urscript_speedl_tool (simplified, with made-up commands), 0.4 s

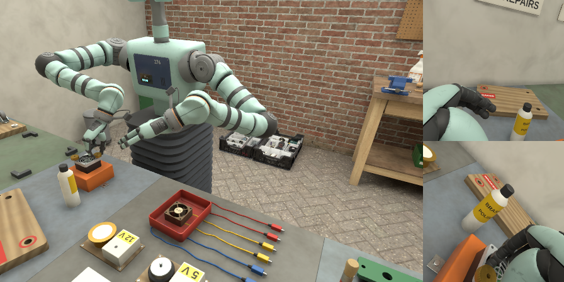R -378 445 754, 0 100 0, -60 0 -80, 10, tips 9 23 104, 14 54 105, 6 38 53. L -213 326 651, -71 58 40, 49 0 87, 73, tips 13 4 105, 18 -82 106, 4 -82 105. Base. Camera 544, 1 45 89, 100 -3 0

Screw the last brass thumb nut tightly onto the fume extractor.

right: speedl(in_tool([0.001, -0.001, -0.001, 0.02, -0.01, 0.59]), a=5)
right: rq_move(255)
right: set_thumb([0.004, 0.000, -0.002])
right: set_index([0.000, 0.000, 0.000])
right: set_middle([0.000, 0.000, 0.000])
left: speedl(in_tool([0.001, 0.000, 0.000, 0.00, 0.00, 0.00]), a=5)
left: rq_move(24)
left: set_thumb([0.000, 0.000, 0.000])
left: set_index([0.000, 0.000, 0.000])
left: set_middle([0.000, 0.000, 0.000])
set_base([0.000, 0.000, 0.000])
